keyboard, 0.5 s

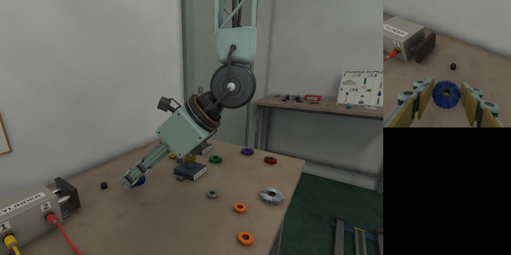R -154 274 477, -70 68 19, 27 0 96, 56. Camera 351, -1 30 95, 100 2 0

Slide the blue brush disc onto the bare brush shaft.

> d45 r96 w38 e17 x10
